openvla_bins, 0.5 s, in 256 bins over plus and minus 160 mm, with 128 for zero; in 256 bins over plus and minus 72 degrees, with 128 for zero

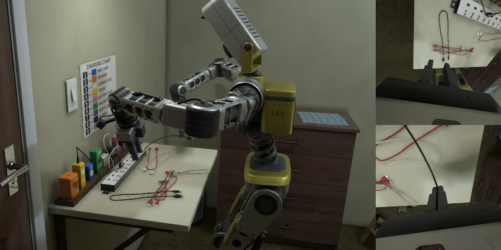R -29 46 1799, 7 98 19, 12 -20 97, 2. L -166 92 1258, 14 80 58, 20 -59 78, 27. Base. Camera 672, 3 -96 -29

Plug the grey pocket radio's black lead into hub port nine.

135 176 151 128 128 128 0 128 128 128 128 128 128 62 128 128 128
